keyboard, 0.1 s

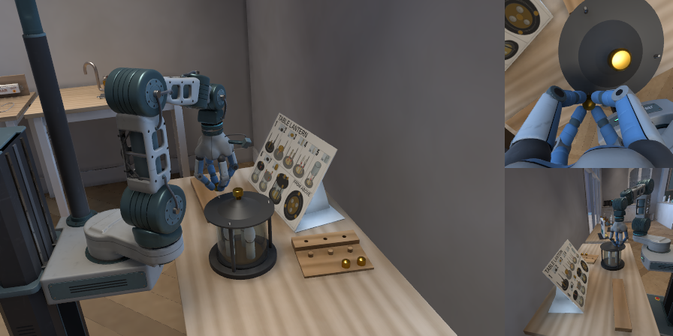R -129 564 1096, 0 100 0, -89 0 -46, 19, tips 0 -19 157, 19 0 156, 0 19 156, -19 0 157. Base. Camera 785, -2 43 90, 100 5 0

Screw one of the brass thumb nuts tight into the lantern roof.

> f4 q6 x15 index -2 0 -2 middle 0 -2 -1 ring 2 0 -1
